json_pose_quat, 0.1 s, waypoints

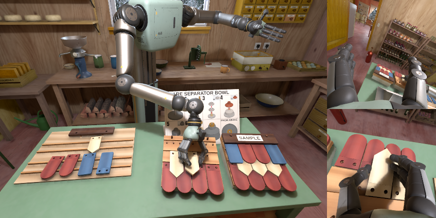R 659 -356 100, 43 -50 -75, -54 -81 23, 42, tips 0 -33 146, 23 27 146, 0 27 146, -23 36 147. L 626 265 542, 84 -54 -7, -50 -81 30, 126, tips 0 76 145, 23 -74 147, 0 -74 147, -23 -74 147. Base. Camera 902 -771 654, -60 59 -54, 70 72 0
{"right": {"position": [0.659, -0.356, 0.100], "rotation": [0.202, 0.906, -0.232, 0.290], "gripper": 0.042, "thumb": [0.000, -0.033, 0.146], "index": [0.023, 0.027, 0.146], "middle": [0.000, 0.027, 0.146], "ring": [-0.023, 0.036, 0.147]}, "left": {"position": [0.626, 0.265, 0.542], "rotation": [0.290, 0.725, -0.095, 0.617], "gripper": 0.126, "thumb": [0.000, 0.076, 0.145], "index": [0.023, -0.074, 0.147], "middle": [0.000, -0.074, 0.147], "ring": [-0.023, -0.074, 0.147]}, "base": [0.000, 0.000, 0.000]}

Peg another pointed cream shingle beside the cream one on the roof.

{"right": {"rotation": [0.200, 0.907, -0.228, 0.291], "gripper": 0.045, "thumb": [0.000, -0.034, 0.146], "index": [0.023, 0.029, 0.146], "middle": [0.000, 0.029, 0.146], "ring": [-0.023, 0.037, 0.147]}, "left": {"position": [0.627, 0.265, 0.542], "rotation": [0.290, 0.725, -0.096, 0.617]}, "base": [-0.001, -0.001, 0.000]}
